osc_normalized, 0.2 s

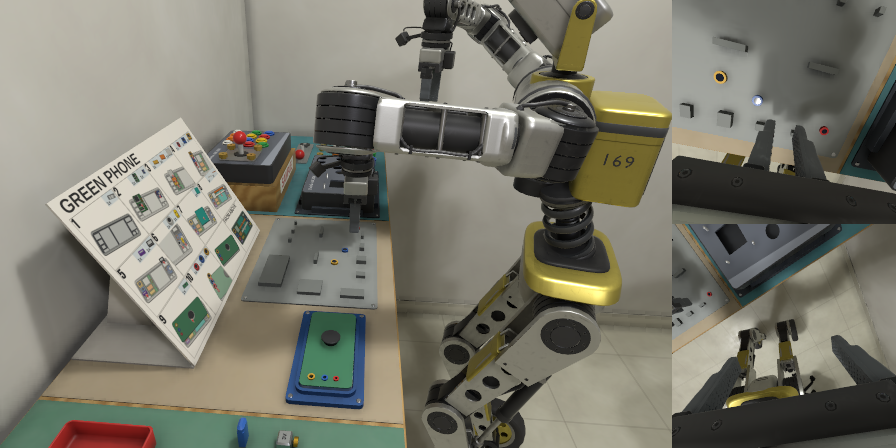R 299 -165 272, 0 0 -100, 0 -100 0, 110. L 386 94 47, 0 0 -100, 30 -95 0, 23. Base. Camera 118 894 496, 32 -82 -47, -93 -37 2

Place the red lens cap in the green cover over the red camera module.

[0.000, 0.000, 0.000, 0.000, 0.000, 0.000, -1.00, 0.050, -0.205, -0.012, 0.000, 0.000, 0.000, 0.59, 0.000, 0.000, 0.000]
